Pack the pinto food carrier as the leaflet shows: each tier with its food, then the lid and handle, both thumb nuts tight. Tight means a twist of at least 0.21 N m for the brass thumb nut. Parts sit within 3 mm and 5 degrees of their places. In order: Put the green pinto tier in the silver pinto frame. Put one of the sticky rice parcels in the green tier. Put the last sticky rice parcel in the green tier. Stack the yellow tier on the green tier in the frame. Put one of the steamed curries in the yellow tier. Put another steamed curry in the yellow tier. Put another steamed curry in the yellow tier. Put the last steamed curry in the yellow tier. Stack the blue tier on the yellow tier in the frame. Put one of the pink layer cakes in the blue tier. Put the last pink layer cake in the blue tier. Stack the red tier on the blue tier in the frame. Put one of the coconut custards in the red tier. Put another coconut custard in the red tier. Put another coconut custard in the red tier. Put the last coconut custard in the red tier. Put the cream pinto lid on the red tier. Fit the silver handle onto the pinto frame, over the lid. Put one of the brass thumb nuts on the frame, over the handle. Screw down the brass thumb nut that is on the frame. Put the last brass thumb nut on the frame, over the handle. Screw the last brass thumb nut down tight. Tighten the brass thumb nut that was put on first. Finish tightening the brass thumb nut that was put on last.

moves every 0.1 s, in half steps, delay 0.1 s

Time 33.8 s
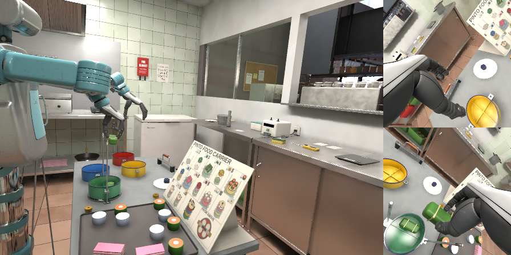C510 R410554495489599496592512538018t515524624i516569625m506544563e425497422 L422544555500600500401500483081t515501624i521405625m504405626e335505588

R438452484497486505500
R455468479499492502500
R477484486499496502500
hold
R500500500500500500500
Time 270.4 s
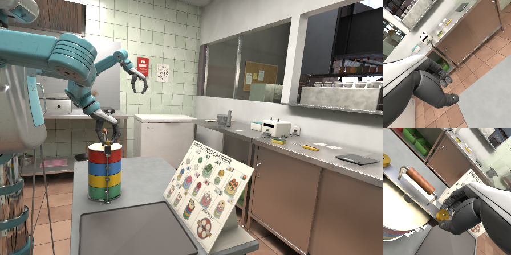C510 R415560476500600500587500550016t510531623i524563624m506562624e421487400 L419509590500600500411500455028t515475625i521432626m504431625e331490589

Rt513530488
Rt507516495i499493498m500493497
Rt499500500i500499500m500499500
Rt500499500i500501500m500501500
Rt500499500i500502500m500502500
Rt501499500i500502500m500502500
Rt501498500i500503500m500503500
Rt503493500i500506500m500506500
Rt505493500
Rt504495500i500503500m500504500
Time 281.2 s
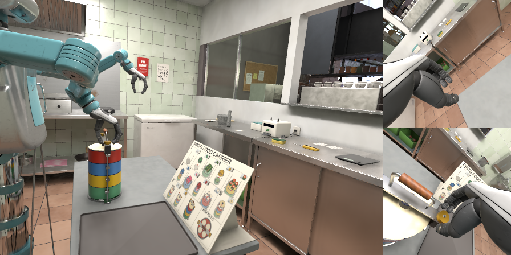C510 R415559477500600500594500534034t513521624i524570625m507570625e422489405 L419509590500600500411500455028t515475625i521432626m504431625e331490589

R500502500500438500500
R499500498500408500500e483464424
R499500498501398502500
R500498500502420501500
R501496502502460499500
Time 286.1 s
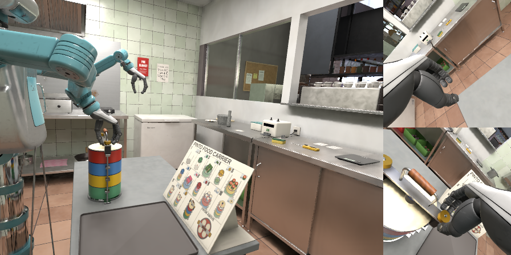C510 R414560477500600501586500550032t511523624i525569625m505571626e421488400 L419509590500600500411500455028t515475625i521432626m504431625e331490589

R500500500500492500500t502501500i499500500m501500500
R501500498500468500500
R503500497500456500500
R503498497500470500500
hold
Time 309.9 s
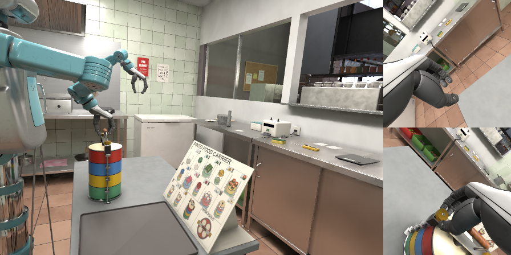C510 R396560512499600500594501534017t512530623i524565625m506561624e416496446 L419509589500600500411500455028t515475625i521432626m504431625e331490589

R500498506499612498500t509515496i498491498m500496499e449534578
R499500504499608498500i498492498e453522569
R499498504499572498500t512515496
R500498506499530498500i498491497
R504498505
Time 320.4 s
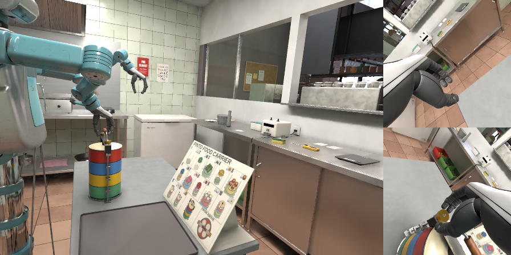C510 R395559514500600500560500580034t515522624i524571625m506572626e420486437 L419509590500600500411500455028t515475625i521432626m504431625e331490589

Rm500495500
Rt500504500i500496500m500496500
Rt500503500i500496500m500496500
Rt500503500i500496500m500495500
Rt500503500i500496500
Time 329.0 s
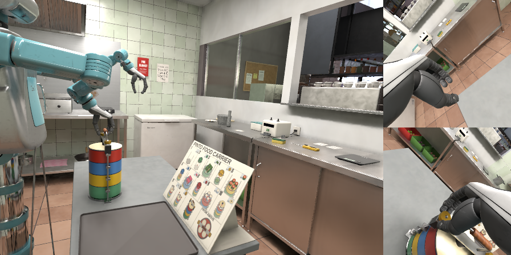C510 R395560516500600501586500551021t512528624i524560625m506566626e417491447 L419509590500600500411500455028t515475625i521432626m504431625e331490589

Rt500498500i500503500m500502500
Rt501494500i500509500m500507500
Rt502494500i500509501m500505500
Rt502497500m500502500
hold
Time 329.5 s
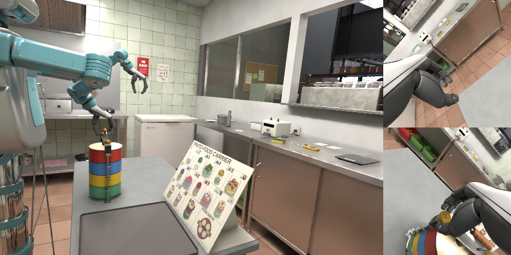C510 R395560516500600501586500550034t514522624i524570625m506572626e417491447 L419509590500600500411500455028t515475625i521432626m504431625e331490589

R499500498500492500500i500501500
R503500495498468499500t501500500
R505500495498456499500
R503498497500470500500
hold
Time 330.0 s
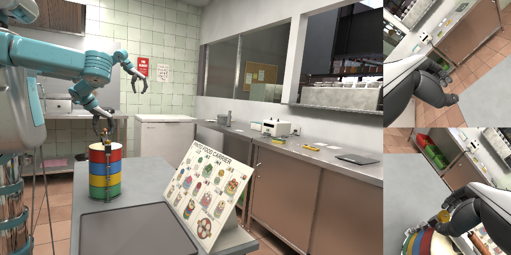C510 R395560515500600500574500568034t515522624i524571626m506571626e418490442 L419509590500600500411500455028t515475625i521432626m504431625e331490589

R500500500
hold
hold
hold
R502500499t500504500i500495500m500495500
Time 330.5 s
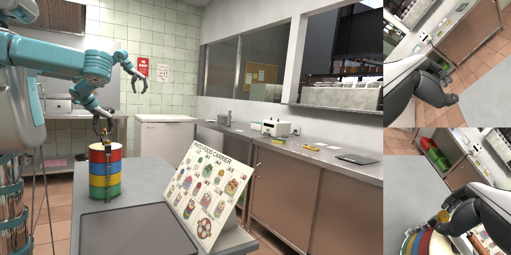C510 R395560515500600500572500569034t515522624i524571626m506571626e419489441 L419509590500600500411500455028t515475625i521432626m504431625e331490589

Rm500494500
Rt500504500i500494500m500494500
Rt500504500i500494500m500494500
Rt500504500i500494500m500494500
Rt500499500m500499499
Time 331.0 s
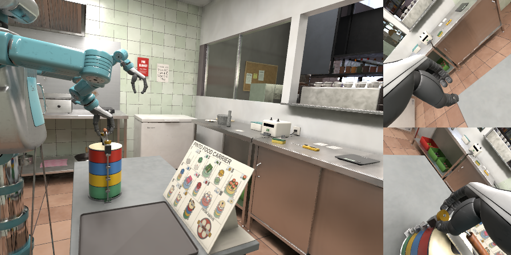C510 R396560515500600500573500569023t515527624i524564626m506564626e419489441 L419509590500600500411500455028t515475625i521432626m504431625e331490589

Rt501509497i499495498m500495497
Rt502522493i498490496m499490495
Rt503532488i498485494m499485493
hold
R500500500t503530488i497485494m500484493
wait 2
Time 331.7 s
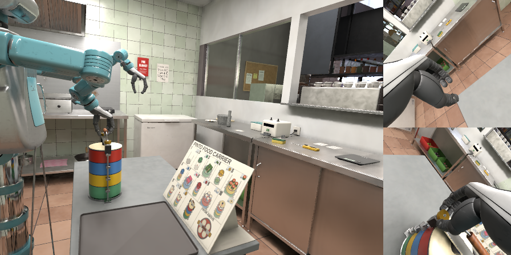C510 R396560515500600500573500569018t516529624i524562625m506563625e419489441 L419509590500600500411500455028t515475625i521432626m504431625e331490589

hold
R500500500500512500500
R500500500500542500500e486512533
R500500500500568500500
R502500499500578500500e472528556
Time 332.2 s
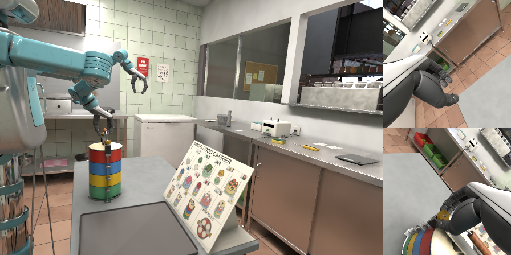C510 R395560515500600500581500559018t514529624i523562625m507563625e418490444 L419509590500600500411500455028t515475625i521432626m504431625e331490589

R501500498500568500500
R501500496500538500500t512529488m498482492
R499500496500512500500
Rt515529489i498486495
R499500498
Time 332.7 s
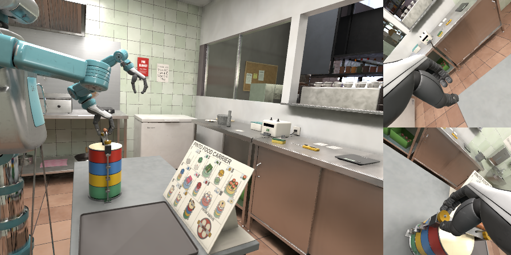C510 R396560515500600501598500518017t507530623i523561625m507563626e413496453 L419509590500600500411500455028t515475625i521432626m504431625e331490589

Rt516529488
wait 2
Rt510519494i498491497m499489495
Rt502503499i500498499m500498499
Rt500499500i500501500m500501500
Rt500498500i500501500m500502500
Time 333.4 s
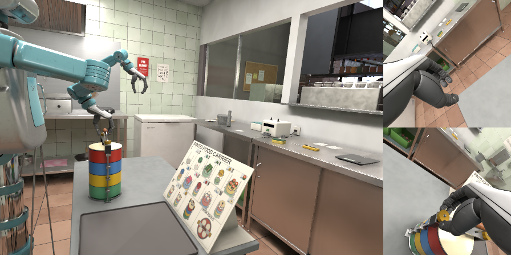C510 R396560515500600501598500519019t508529623i525562625m507564626e413495452 L419509590500600500411500455028t515475625i521432626m504431625e331490589

Rt500498500i499502500m500503500
Rt500498500i500502500m500503500
Rt502494501i500508500m500507500
Rt504495501i500507500m499505500
Rt505496501i499505500
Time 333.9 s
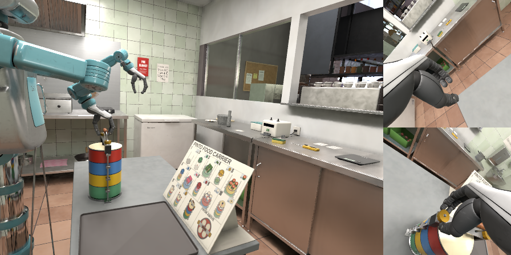C510 R396560515500600500598500518026t508526623i525566625m507568626e413496453 L419509590500600500411500455028t515475625i521432626m504431625e331490589

Rt504499500
R500500500500486500500t503500500
R500500500500448500500t502500500
R502500499500414500500e535460439
R502498499500400500500
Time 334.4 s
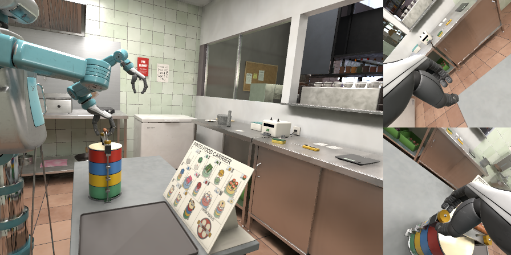C510 R395560515500600500591500542034t514522624i524571625m506571626e417492446 L419509590500600500411500455028t515475625i521432626m504431625e331490589

R499498498500412500500
R499498498500450500500
hold
R501500502
hold
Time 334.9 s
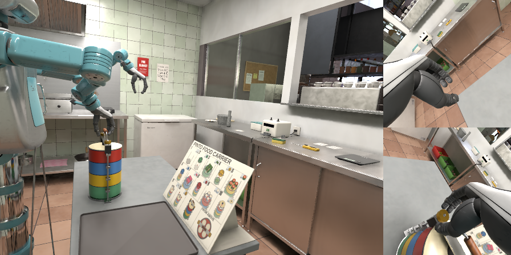C510 R396560514500600500560500580034t515522624i524571625m506571626e420487437 L419509590500600500411500455028t515475625i521432626m504431625e331490589

hold
hold
Rt500504500i500497500m500495499
Ri500496500m500494499
Rt500504500i500496500
Rt500504500i500496500m500495500
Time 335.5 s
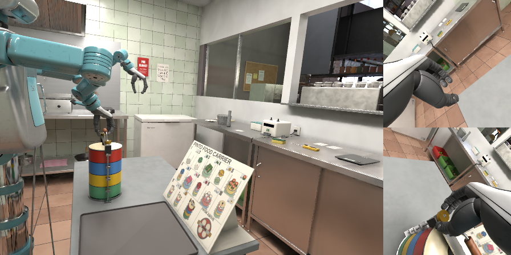C510 R396560515500600500560500580026t515526624i524568625m506566625e420488438 L419509590500600500411500455028t515475625i521432626m504431625e331490589

Rt500499500i500496500m500496500
Ri500496500m500496500
Ri500496500m500501500
Ri500496500m500501500
Rt501504500i500499500m500498500
Rt501515497i499494498m500492498
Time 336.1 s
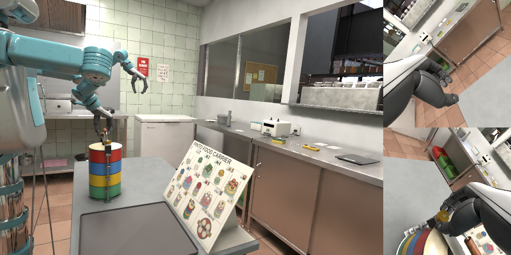C510 R396560515500600500560500580024t515524624i524563626m506564625e420487438 L419509590500600500411500455028t515475625i521432626m504431625e331490589

Rt502517496i499493498m499491497
Rt501517495i498492497
Rt502519494i498491497m499491496
Rt502520493i498490496m500490495
Rt502521493
Ri499489496m500489495
R500500500500512500500t502522493e498498509
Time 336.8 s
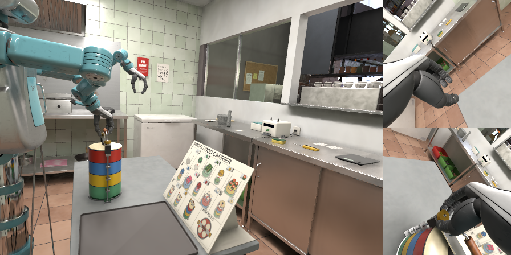C510 R396560515500600500560500580019t515528624i524562625m506562625e420488438 L419509590500600500411500455028t515475625i521432626m504431625e331490589

R500500500501540502500
R500500500500566500500t502523492
R500500500500578500500t503524492m499488495e474528557
R501500498499568498500t506526490i497489496m499485493
R501500496499538498500t508528489i497489496m499483492
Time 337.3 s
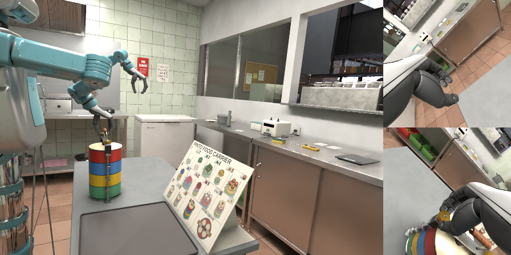C510 R395560515500600500592500539017t510529623i525560624m507563625e415493448 L419509590500600500411500455028t515475625i521432626m504431625e331490589

Rt510527490m499483492
Rt511527490
Rt512527490
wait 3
Rt513527489i496488495
R499500498500500500500
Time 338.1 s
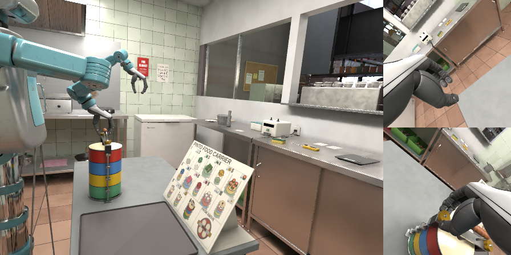C510 R395560515500600501594500534017t511530623i524561624m507564625e415494450 L419509590500600500411500455028t515475625i521432626m504431625e331490589

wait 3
R501500498t512526491
Rt506513497i499494498m499491497
Rt499500500i500501500m500499500
Rt500499500m500501500
Rt500499500i499502500m500502500
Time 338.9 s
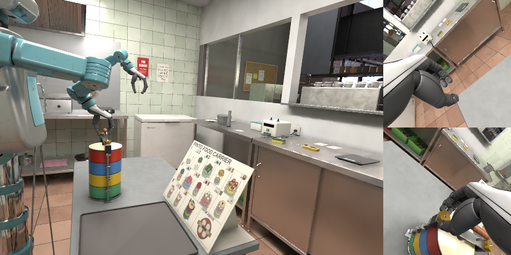C510 R395560515500600501594500535019t512529624i525561625m506564626e415494450 L419509590500600500411500455028t515475625i521432626m504431625e331490589

Rt501499500i499501500m500502500
Rt500497500i500502500m500503500
Rt502494500i500507500m500505500
Rt502495500i500508500
Rt503497500i499506500
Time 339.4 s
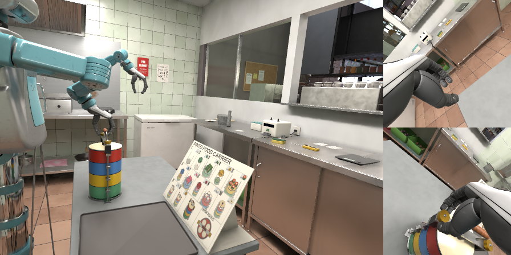C510 R395560515500600500594500534030t512523624i524568625m506570626e415494449 L419509590500600500411500455028t515475625i521432626m504431625e331490589

Ri500502500
hold
Rt501500501
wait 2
R500496500
R501476498
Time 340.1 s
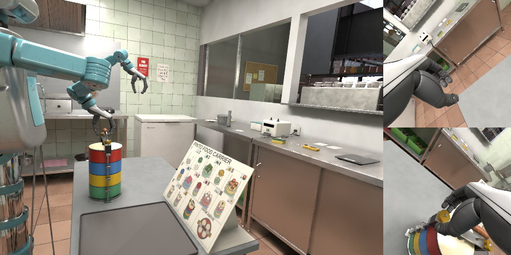C510 R395560515500600500594500534035t515522625i524572625m506571626e415494449 L419509590500600500411500455028t515475625i521432626m504431625e331490589

R504452493500498500500
R511434478500492500500
R520432461498484501500
R530450444498474501500e531454417
R537472432500468500500e530460392
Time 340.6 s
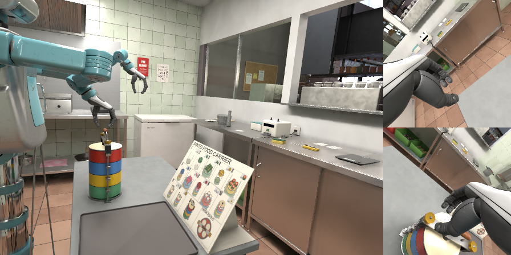C510 R398547510500600500592500540035t515522625i524572625m506571626e419486443 L419509590500600500411500455028t515475625i521432626m504431625e331490589

R539490425500466500500
R539498425498466501500
R538502425498466501500
R536510426501468502500
R535526430500470500500e482500381
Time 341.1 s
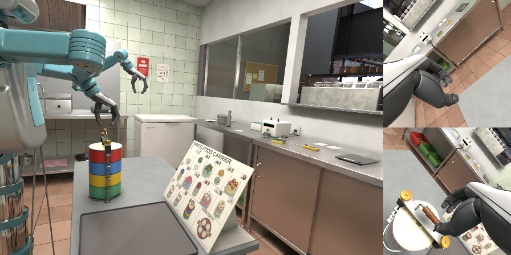C510 R408544491500600500575500566035t515522625i524572625m506571626e423480411 L419509590500600500411500455028t515475625i521432626m504431625e331490589

R532542437500472500500
R522548459500480500500
R509546481
R503528495
R500510500
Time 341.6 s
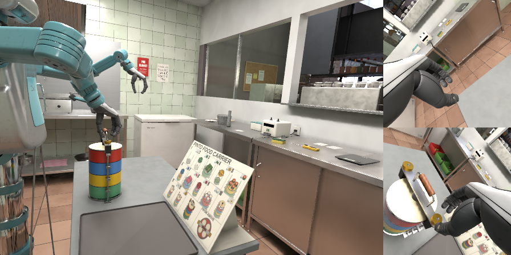C510 R414554478500600500560500580035t515522625i524572625m506571626e419485391 L419509590500600500411500455028t515475625i521432626m504431625e331490589

hold
hold
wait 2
R501498502
R501498502
hold
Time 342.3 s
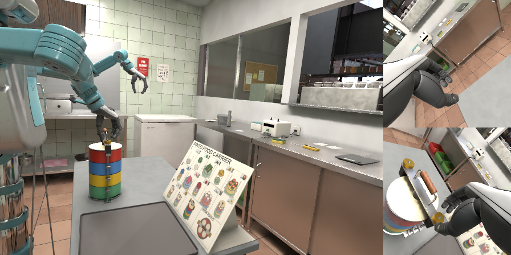C510 R414555478500600500560500580035t515522625i524572625m506571626e419485391 L419509590500600500411500455028t515475625i521432626m504431625e331490589

hold
R500510500
R500520500
R500524500
R500520500
R500512500
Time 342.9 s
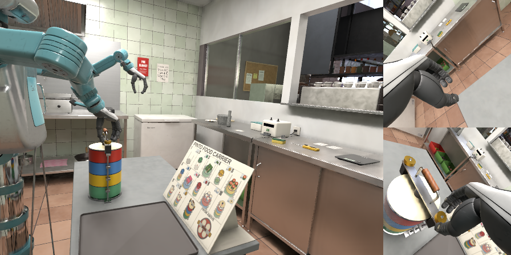C510 R414558478500600500560500580035t515522625i524572625m506571626e419487391 L419509590500600500411500455028t515475625i521432626m504431625e331490589

hold
hold
Rt500504500i499498501m500496500
Rt500506500i499496501m500494500
Rt500506500i500495500m500494500
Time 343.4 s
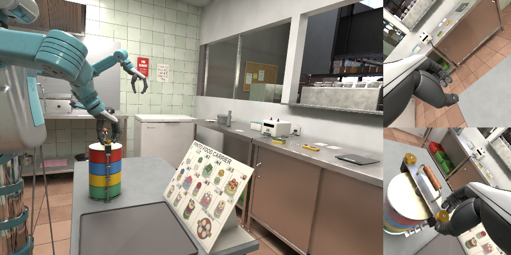C510 R414559478500600500560500580031t515524625i524571626m506569626e419488392 L419509590500600500411500455028t515475625i521432626m504431625e331490589

Rt500505500i500493500m500494500
Rt500500499i500493500m500494500
Ri500494500m500499500
Rt500507498i500497499m500496498
Rt501520495i499492497m499491496
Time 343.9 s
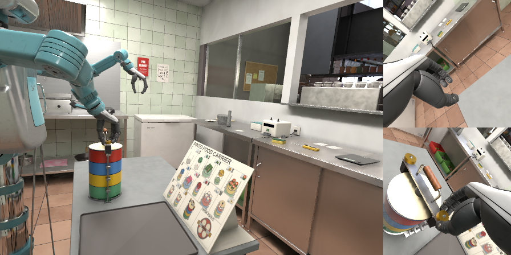C510 R415559478500600500560500580023t515526624i524563626m506563626e419488392 L419509590500600500411500455028t515475625i521432626m504431625e331490589

Rt502526492i498490496m499488495
Ri498489496
hold
hold
hold
hold
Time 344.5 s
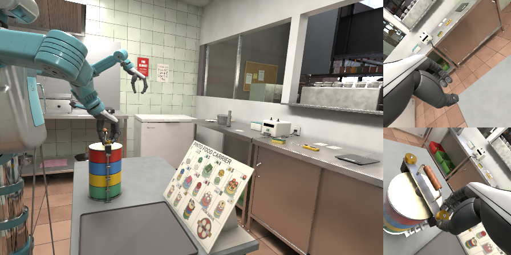C510 R414559478500600500560500580018t515529624i524563625m506562625e419488391 L419509590500600500411500455028t515475625i521432626m504431625e331490589

R501500502500504500500
R501500502500532500500
R501500502500562500500e513520546
R501500502500576500500t504524492i498488496m500489495
R501500502500574500500t507527490i497487495m500487494
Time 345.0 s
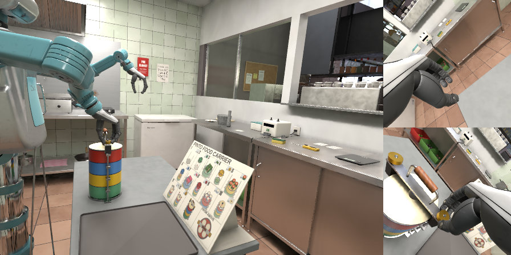C510 R414559478500600500585500553017t510530624i524562625m506562625e421491399 L419509590500600500411500455028t515475625i521432626m504431625e331490589

R500500500500548500500t510530488i497486495m500485493
Rt513531487m499484492
Rt515531488
Rt516531487m498483492
hold
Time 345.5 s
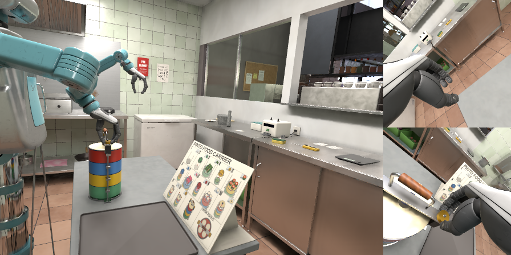C510 R414560478500600501594500535016t507531623i524561625m506563625e421494405 L419509590500600500411500455028t515475625i521432626m504431625e331490589

hold
Rt517531487i497486495
hold
R499498504500502500500t516531487i496484494m500486493
hold
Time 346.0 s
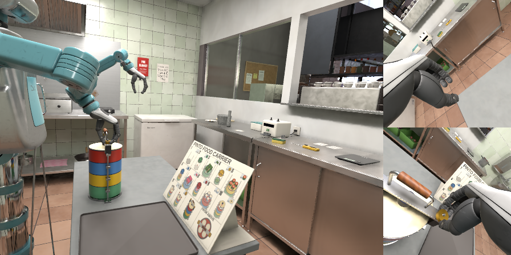C510 R415560478500600500594500534015t510531623i525563625m505559624e421494404 L419509590500600500411500455028t515475625i521432626m504431625e331490589

R501500502500500500500
Rt516531487i497482493m501488494
hold
R499500502
hold
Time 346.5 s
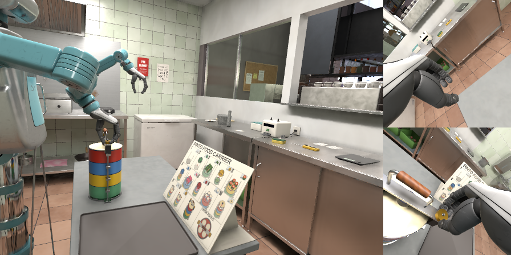C510 R415560477500600500594500535015t512531624i524563625m506559624e421494404 L419509590500600500411500455028t515475625i521432626m504431625e331490589

hold
Rt509518494i498489496m499494497
Rt501502500i500499500m500499500
Rt500499500i500501500m500501500
Rt500498500i499502500m501501500
Rt501498500i499502500m500502500
Rt501498500i500502500m500503500
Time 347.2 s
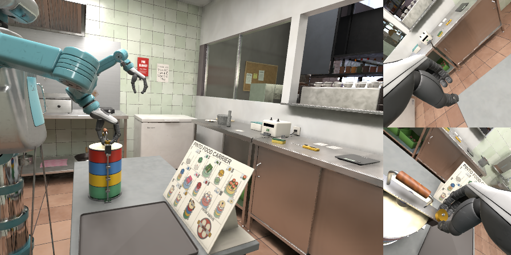C510 R415560477500600500594500534020t511528624i525566626m506560624e421494404 L419509590500600500411500455028t515475625i521432626m504431625e331490589

Rt502493500i500507500m500510500
Rt504493500i500506500m501512500
Rt503495500i499503499
Rt502499501i499500500m500503501
R500500500500482500500m500499501
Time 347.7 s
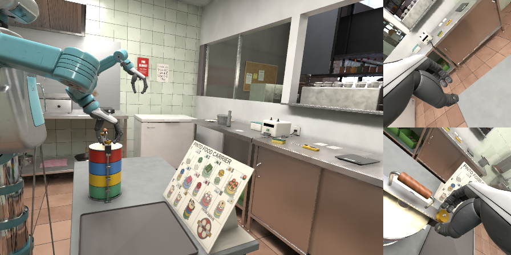C510 R414560478500600500594500534036t515521624i524571625m507573625e421494404 L419509590500600500411500455028t515475625i521432626m504431625e331490589

R501500504500444500500t500501500
R501500504500412500500t500501500e487464431
R500498500500398500500
R500496500502416499500
R501496502502456501500
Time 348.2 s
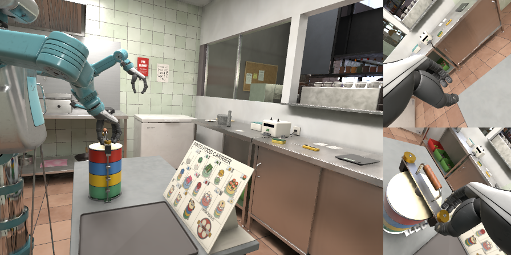C510 R414559478500600499551500586034t515522625i524571626m507571626e419487390 L419509590500600500411500455028t515475625i521432626m504431625e331490589

hold
R500500500
hold
hold
hold
